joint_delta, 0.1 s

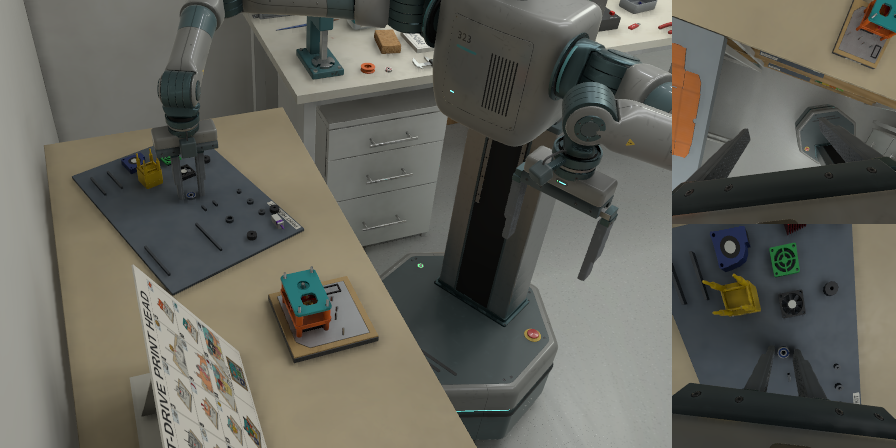R joints 89 59 -100 98 -92 80 -23, 596 -408 27, 0 -1 -100, -88 47 0, 34. L joints 110 66 -88 124 109 -102 61, 454 346 251, 0 0 -100, 0 -100 0, 128. Torso joints 645. Base. Camera 1342 647 1043, -58 -49 -66, -67 74 4

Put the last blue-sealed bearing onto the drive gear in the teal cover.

R498499500498498497500500 B500500500
